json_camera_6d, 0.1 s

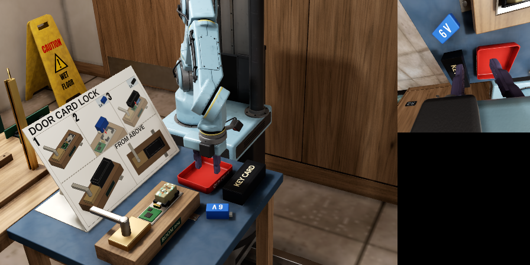R 42 91 1292, 7 86 51, -86 -21 47, 44. Camera 1626, -6 -86 -51
{"arm": {"position": [0.042, 0.091, 1.292], "rotation": [-0.508, 0.470, -0.722, -0.859, -0.206, 0.470], "gripper": 0.044}}

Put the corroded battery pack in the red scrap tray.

{"arm": {"position": [-0.006, 0.104, 1.279], "rotation": [-0.508, 0.470, -0.722, -0.859, -0.207, 0.469], "gripper": 0.044}}
